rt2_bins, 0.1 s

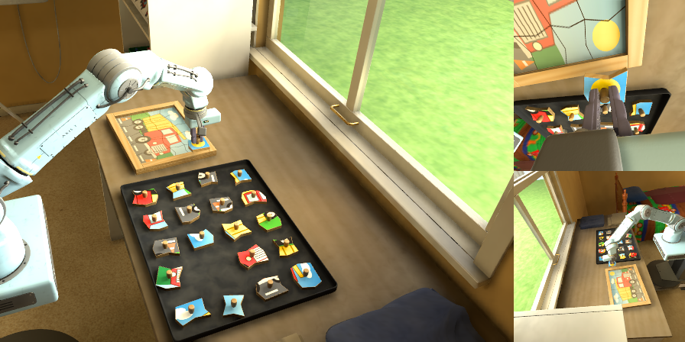R 646 274 848, -1 0 -100, 100 10 -1, 13. Base. Camera 254 -912 1689, 37 70 -61, 91 -41 7

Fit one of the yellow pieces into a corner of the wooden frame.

0 130 139 125 128 127 132 223 128 128 128
